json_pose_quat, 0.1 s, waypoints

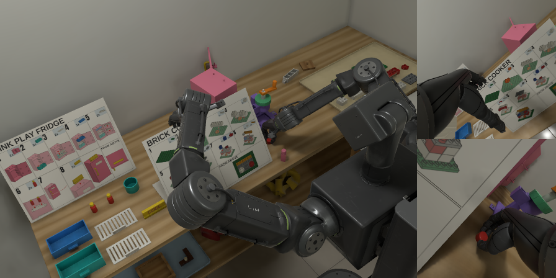R 583 -101 17, 0 0 -100, 100 1 0, 15, tips 13 25 104, 20 53 105, 5 52 105, -8 34 54, -18 33 49. L 507 261 340, 0 0 -100, -100 0 0, 81, tips 13 10 103, 18 -89 104, 3 -90 105, -11 -90 102, -24 -88 86. Base. Camera -315 614 1178, 64 -32 -70, -54 -84 -10
{"right": {"position": [0.583, -0.101, 0.017], "rotation": [0.000, -0.705, -0.710, 0.000], "gripper": 0.015, "thumb": [0.013, 0.025, 0.104], "index": [0.020, 0.053, 0.105], "middle": [0.005, 0.052, 0.105], "ring": [-0.008, 0.034, 0.054], "little": [-0.018, 0.033, 0.049]}, "left": {"position": [0.507, 0.261, 0.340], "rotation": [0.001, 0.707, -0.707, -0.001], "gripper": 0.081, "thumb": [0.013, 0.010, 0.103], "index": [0.018, -0.089, 0.104], "middle": [0.003, -0.090, 0.105], "ring": [-0.011, -0.090, 0.102], "little": [-0.024, -0.088, 0.086]}, "base": [0.000, 0.000, 0.000]}

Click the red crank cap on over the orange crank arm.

{"right": {"position": [0.582, -0.100, 0.017], "rotation": [-0.002, -0.705, -0.710, 0.003], "gripper": 0.000, "thumb": [0.015, 0.040, 0.099], "index": [0.018, 0.044, 0.102], "middle": [0.005, 0.045, 0.102], "ring": [-0.008, 0.034, 0.052], "little": [-0.017, 0.033, 0.047]}, "left": {"rotation": [0.000, 0.707, -0.707, 0.000]}, "base": [-0.001, 0.001, -0.001]}
